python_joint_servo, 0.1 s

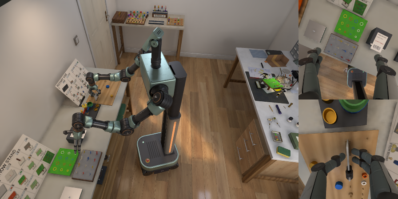R joints 28 18 68 16 -96 16, 555 -383 71, 0 0 -100, 92 -39 0, 14, tips 0 -15 144, 12 16 146, -12 16 146. L joints 44 0 84 0 -110 90, 655 238 288, 29 0 -96, 0 -100 0, 126, tips 0 75 145, 12 -74 147, -12 -74 147. Torso joints 855. Base. Camera 324 923 1384, -16 -64 -75, -97 24 0
right.servo_j([0.481, 0.318, 1.191, 0.284, -1.684, 0.282])
right.gripper.move(0.014)
right.move_thumb(0.000, -0.015, 0.144)
right.move_index(0.012, 0.016, 0.146)
right.move_middle(-0.012, 0.016, 0.146)
left.servo_j([0.766, 0.001, 1.464, 0.001, -1.928, 1.572])
left.gripper.move(0.126)
left.move_thumb(0.000, 0.075, 0.145)
left.move_index(0.012, -0.074, 0.147)
left.move_middle(-0.012, -0.074, 0.147)
torso.move(0.855)
base.move(0.000, 0.000, 0.000)

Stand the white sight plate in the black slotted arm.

right.servo_j([0.481, 0.317, 1.191, 0.283, -1.682, 0.283])
right.gripper.move(0.010)
right.move_thumb(0.000, -0.012, 0.143)
right.move_index(0.012, 0.012, 0.145)
right.move_middle(-0.012, 0.013, 0.145)
left.servo_j([0.766, 0.001, 1.463, 0.001, -1.928, 1.572])
